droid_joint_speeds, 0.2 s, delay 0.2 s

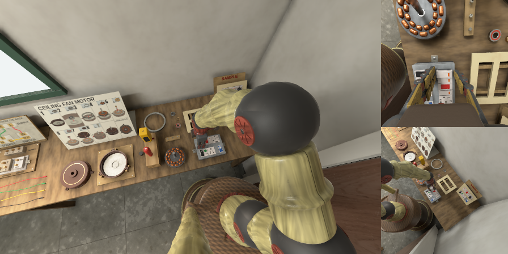R joints -43 -1 51 107 -2 24 -79, 327 270 67, 1 -2 -100, 83 55 0, 53. Torso joints 239. Camera 32 217 908, 39 15 -91, 35 -94 0

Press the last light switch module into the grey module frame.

[0.04, -0.09, -0.07, 0.06, 0.10, 0.09, -0.12, 0.60, 0.000]
